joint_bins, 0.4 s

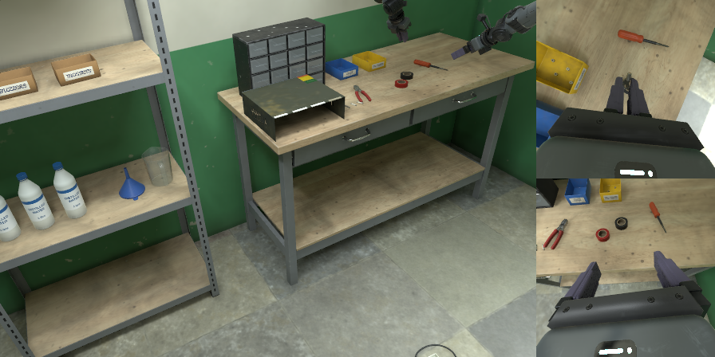R joints 48 47 -97 101 -15 3 -146, 376 -44 1110, 11 78 -61, 99 -6 11, 94. L joints 57 62 -116 118 -3 -58 -69, 380 283 1095, 54 8 -84, 14 -99 0, 13. Torso joints 771. Base. Camera -1286 -1092 1781, 43 70 -57, 82 -56 -7

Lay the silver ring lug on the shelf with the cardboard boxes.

128 128 128 128 128 128 128 255 128 128 128 128 128 128 128 28 128 59 99 169
